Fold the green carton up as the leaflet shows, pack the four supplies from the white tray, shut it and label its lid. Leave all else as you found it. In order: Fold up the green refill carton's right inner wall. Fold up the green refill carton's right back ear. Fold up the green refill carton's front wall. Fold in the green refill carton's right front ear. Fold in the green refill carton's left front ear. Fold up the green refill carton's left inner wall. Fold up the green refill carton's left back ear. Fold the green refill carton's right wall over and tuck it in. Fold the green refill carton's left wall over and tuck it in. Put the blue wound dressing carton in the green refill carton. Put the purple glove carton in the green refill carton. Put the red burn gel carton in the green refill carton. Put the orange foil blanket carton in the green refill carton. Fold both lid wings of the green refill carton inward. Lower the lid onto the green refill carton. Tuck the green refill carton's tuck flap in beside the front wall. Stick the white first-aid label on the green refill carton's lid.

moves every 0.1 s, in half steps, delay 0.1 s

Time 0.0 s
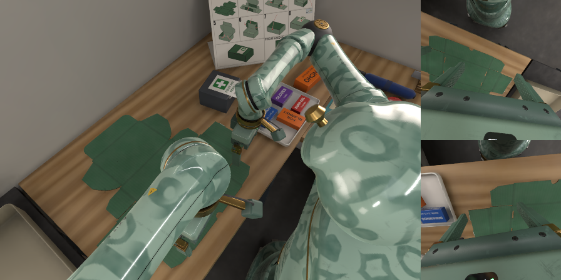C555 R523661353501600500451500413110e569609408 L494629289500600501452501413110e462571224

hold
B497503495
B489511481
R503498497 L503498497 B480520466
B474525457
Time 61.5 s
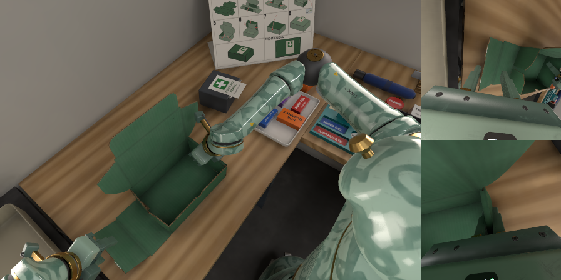C555 R487677359461585535567500575009e564612383 L434664285517587546559453566044e455644200

L504516504
L508532509
L509540513
L511534515500500500492
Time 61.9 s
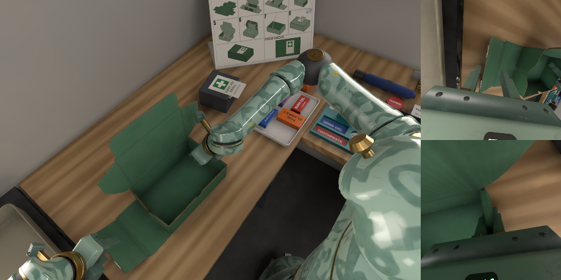C555 R487677359461585535566500575009e564612383 L435669287518587546558453566044e456646200

L512510516
L516488518500498500473
L516482518
L515488516500500500484
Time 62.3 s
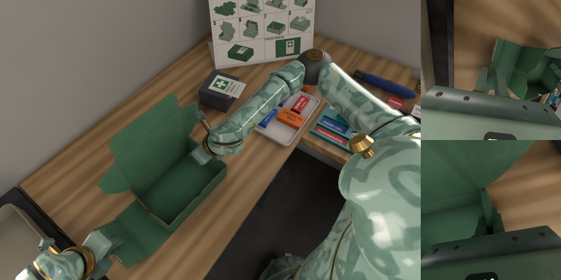C555 R487677359461585535566500575009e564612383 L438669290517587546558453567016e456647202

L508490512
L501488504496500504500
L504474507492498510500
L509458513491496517500
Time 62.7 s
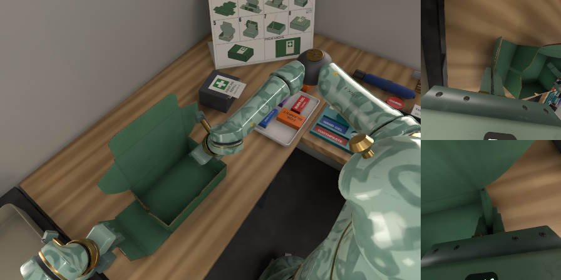C555 R486677359461585535567500575009e564612383 L440666292515589544559457568002e454645205

L515450519492494524500
L517450525495494527500
L523454531497494527500
L527458535499496528500e486460532
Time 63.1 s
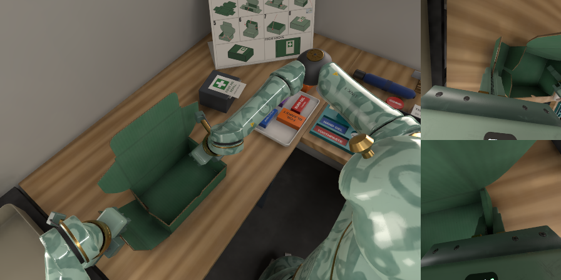C555 R486677359461585535566500575009e564612383 L443657296499593538563471572003e452639209

L529464538499496528500e486450532
L531468540497498527500e487444536
L532476538495498524500e491444543
L532482538493500520500e496448549
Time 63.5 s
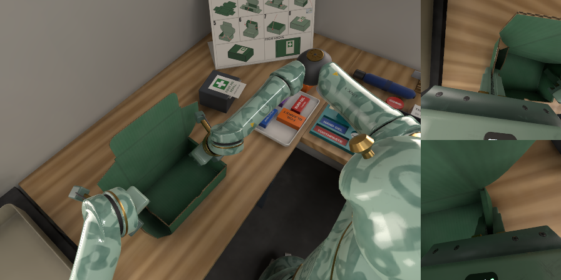C555 R486677359461585535566500575009e564612383 L450650304478592532565489575003e448625220

L532488538491500517500e500450554
L529492535491500514533e503452551
L517492522e503464530
R498508504504500504500 L500484503e499478496
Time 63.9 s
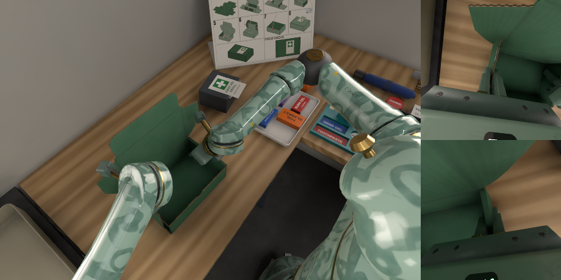C555 R486677359461585535567500575009e564612383 L456648310470592526566500575022e448617229

L473474473512500492500e493494447
L450466451523500484500
L433480439526500481500
L426500437525500480500
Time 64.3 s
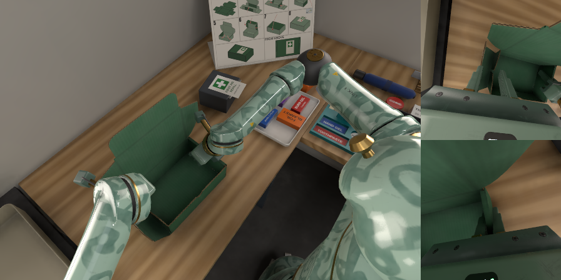C555 R486677359461585535567500575009e564612383 L447642302478590538565484574036e447617214

L425518441526498479500
L425528444526498479500
L429542451525500480500
L435556462524500481500
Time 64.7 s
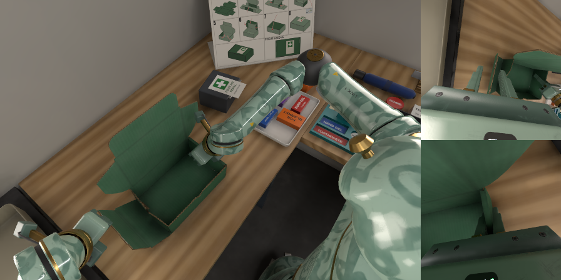C555 R486677359461585535567500575009e564612383 L431648290491583555561461569036e452627194

L455574487518498487500
L482586513512498492500
L516584542504500496500
L536570554
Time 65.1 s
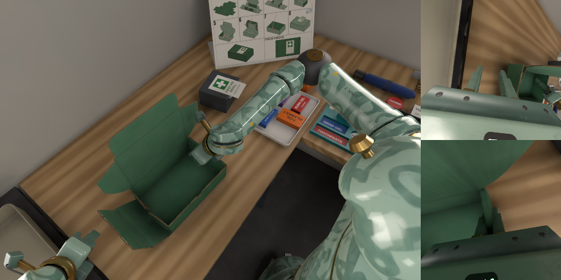C555 R486677359461585535567500575009e564612383 L425662290497578563557450565036e454634190

L529540538
L511512515
hold
hold
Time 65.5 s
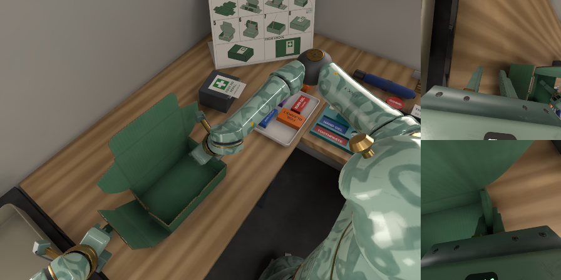C555 R486677359461585535567500575009e564612383 L429669297497578562557450565036e454639195

L520478525503500503500
L539456549504498507500
L548448559507496510500
L548456556508494509500
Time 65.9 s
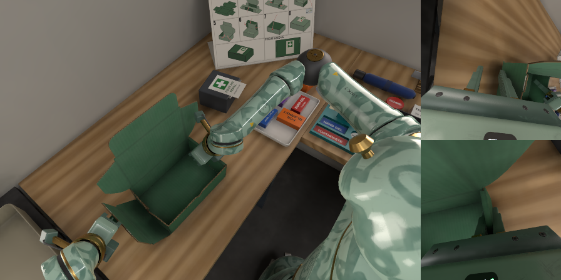C555 R486677359461585535567500574009e564612383 L436662305493576564558451565035e453638200

L554470562507494507500
L558484566505496506503
L550498555501498507500
L535510536495500507500
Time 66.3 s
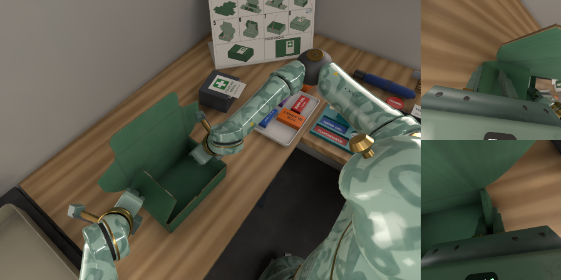C555 R487677360461585535567500574009e564612383 L447658317486573566558452566037e452640211

L522518524490500509500
L515524516484500512500
L508526509481502515500
L503528503478502517500
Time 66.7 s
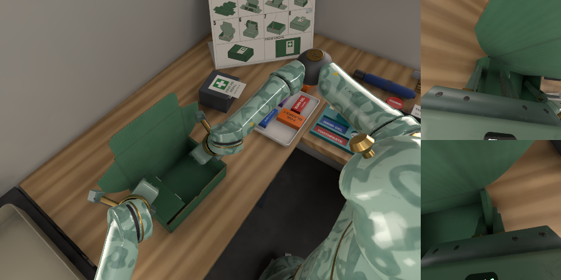C555 R487677360461585535567499574009e563612383 L450662320479578559562464570039e451638219

L501532501476500519497
L499532501478500517497e496472534
L499532499478502517500e494462529
L499534499478502517500e496462534
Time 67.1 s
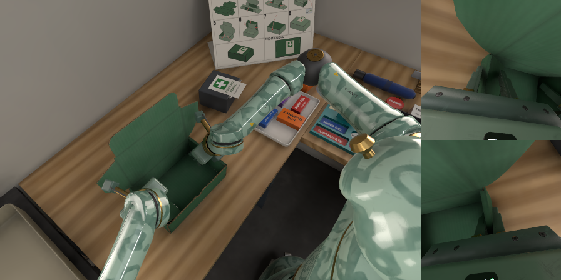C555 R487677360461585535567499574009e564612383 L450666321469582548565481574036e450633224

L497534497479500516500e498464534
L496530498482500513500e500466533
L493518495488500508500e499474517
L491506490494500503486e497484497
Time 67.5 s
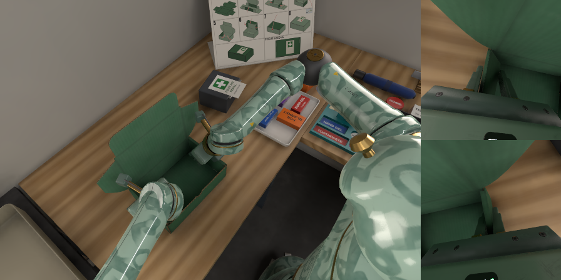C555 R487677360461585535567500574009e564612383 L450672321459584537566499575036e449625231

L488504487e496488487
L487502485500500500471e496490484
L488500490e496492487
L494500497500500503492
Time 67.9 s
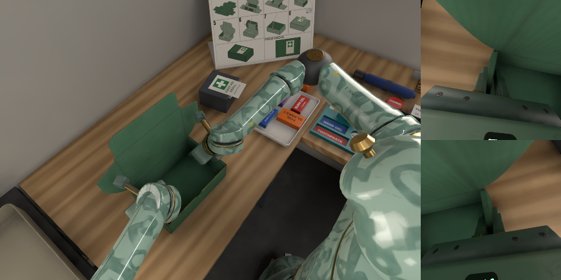C555 R486677359461585535567500575009e564612383 L448672318460584536566499575012e449622230

L496508498500500503500
L496520498
L497528497
L499534499499500501505e501506504
